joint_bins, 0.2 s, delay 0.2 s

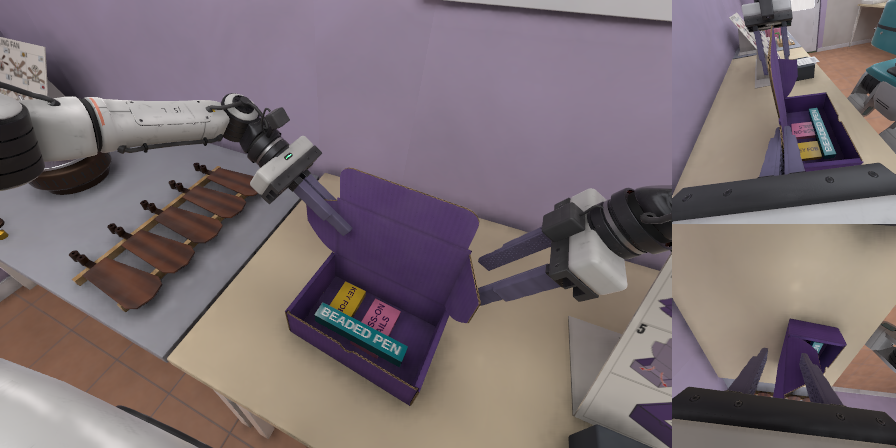R joints 106 42 -115 102 -64 49 -35, 479 -82 175, 6 49 -87, -99 12 0, 59. L joints 88 48 -106 71 -27 69 84, 512 155 169, -12 -81 -57, -99 15 0, 3. Torso joints 376. Base. Camera 145 29 567, 65 25 -71, 36 -93 0

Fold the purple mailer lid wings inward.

121 115 135 112 134 133 116 119 128 128 128 128 128 128 128 0 128 128 128 128
